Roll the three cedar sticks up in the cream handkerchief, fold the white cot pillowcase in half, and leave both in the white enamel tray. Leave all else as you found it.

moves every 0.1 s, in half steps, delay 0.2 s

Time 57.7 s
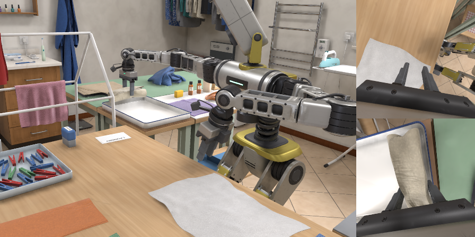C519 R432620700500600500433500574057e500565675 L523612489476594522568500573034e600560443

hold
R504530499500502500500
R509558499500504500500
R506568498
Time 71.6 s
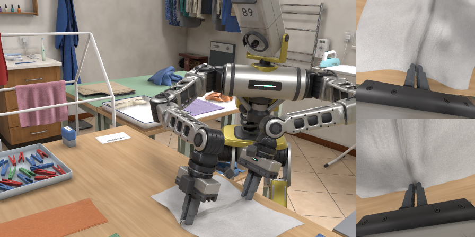C519 R510631432479596484561500421007e491578506 L554631463472594479439500579002e639563485

L504508495
R502506496 L504508495
hold
hold
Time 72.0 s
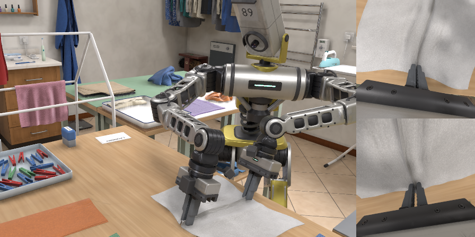C519 R510631431479596484561500421007e492578506 L554631463473594479439500579002e638563485

hold
R502502499 L503504498
R502494499 L505496497
R502468503500506497500 L506470498502504499500
R503440508500512497500 L510442500502510499500
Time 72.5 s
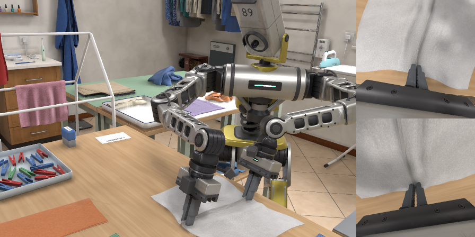C519 R511631431479597484562500421006e492578505 L554631462473594479439500579002e639563485

R506420515500514497495 L517424503500516497500
R512416524499516496500 L521418502499518496500
R515418531499520496500 L530418501500520493500
R518422536500524493500 L537422503500522493500e531454512
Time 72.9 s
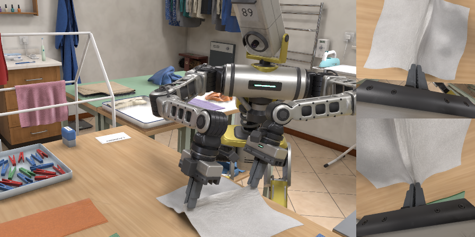C519 R512615434480597486553498415002e490571506 L558615462473594482447501585002e643556486

R524426544500526490500e484462509 L544426503500526493500e534460513
R527430552500528490500e479446515 L548430502500528490500
R530436557499530488500e477438519 L550438501499530488500
R534442559499532488500e479438522 L550442501496532488500
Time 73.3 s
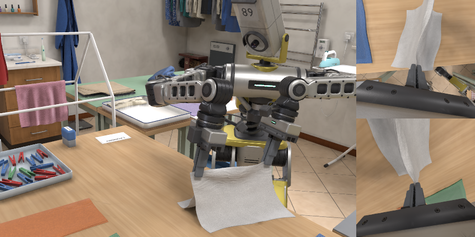C519 R518597446485598489533495406002e486562508 L568597463476596487467505594002e650548488

R536450561497532490500e482442523 L550448501496532488500
R538456561496532488500e481444528 L550456501497532490500
R541462562496534488500e484454526 L546462499496532491500
R544466562496534488500e488468521 L544464500495532489500
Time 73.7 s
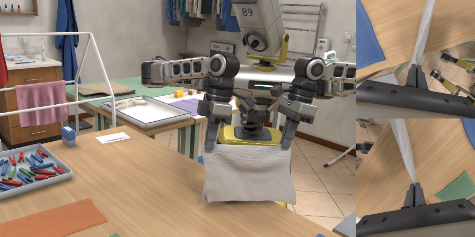C519 R525587457490599489512491401002e481549513 L578587463481597489489509599002e657543491

R545470564495532489500 L544470500495532489500
R547474562495532489500 L542476500493534490500
R548480561493532490500 L540480501493534490500
R550484560493532490500 L537484501493532490500
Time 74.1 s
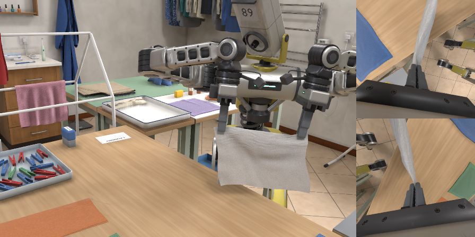C519 R535580471495599487486487402002e479544517 L587580464485598489514513598002e662541494

R544490552494528492500 L530490501494526492500
R536494541495522493500 L524494500494520495500
R526496526497516495500 L517496500495514496500
R516498516498510497500 L510498500498508497500
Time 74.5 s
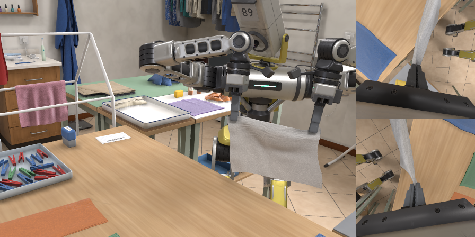C519 R544578483498598483465483408002e480540518 L594578464488598487535517592002e667541496

R507500507 L504500499
L502500499499502498500
hold
hold
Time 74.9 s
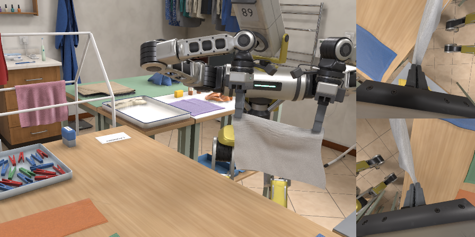C519 R546577485498598482461482410002e481539518 L596577464488598486539517590002e667541496

hold
hold
hold
hold
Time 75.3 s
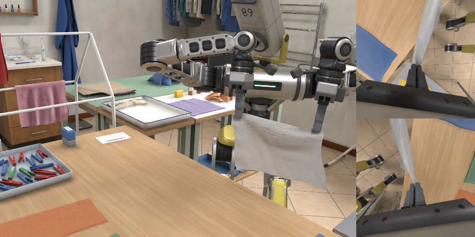C519 R547577485498598482461483410002e481539518 L596577464488598486539517590002e667541496

hold
hold
hold
hold
